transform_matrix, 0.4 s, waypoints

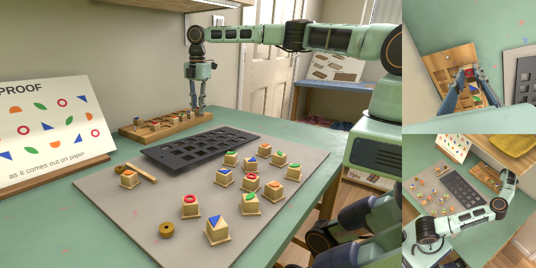R 669 -12 57, 0 0 -100, -100 -6 0, 25. Base. Camera 27 672 301, 63 -69 -36, -74 -67 0
matrix: 0.056 -0.998 -0.001 0.669 -0.998 -0.056 0.002 -0.012 -0.002 0.000 -1.000 0.057; gripper: 0.025
base: 0.000 0.000 0.000

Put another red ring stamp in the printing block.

matrix: 0.056 -0.998 0.000 0.669 -0.998 -0.056 0.004 -0.010 -0.004 0.000 -1.000 0.054; gripper: 0.014
